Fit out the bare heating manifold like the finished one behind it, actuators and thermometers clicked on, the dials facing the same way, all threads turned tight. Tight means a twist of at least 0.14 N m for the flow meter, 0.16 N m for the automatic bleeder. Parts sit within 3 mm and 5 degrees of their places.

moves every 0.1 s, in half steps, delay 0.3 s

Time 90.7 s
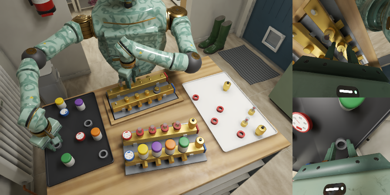C551 R399691338501600500460500408033e378631407 L477679410501600500544499590035e544646411

R566448542500498500500 L504412503500496500500
R589450553 L529408495500480500500
R604458561500496500500 L560418487500462500500
R611464567 L592446479500442500500e589428533
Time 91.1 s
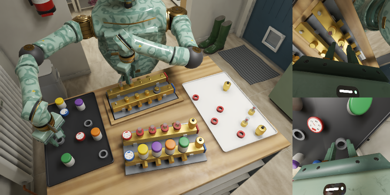C551 R403685340501600500460500408033e377627408 L477671410501600500544499590035e544638410

R611468567501496497500 L613476473500426500500e609454544
R611472567 L621498471500412500500e615476552
R614474568502496499500 L623506470500404500500
R614476568 L621510471500398500500
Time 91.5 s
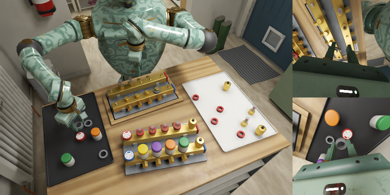C551 R426675354500600499462499407033e378622409 L491654407501600500512500599035e555621414

R614478568500496500500 L620512472499394498500
R612480569 L617516471501392497500
R611480567501496497500 L612516471500390500506
R611482567 L609516473500390500500
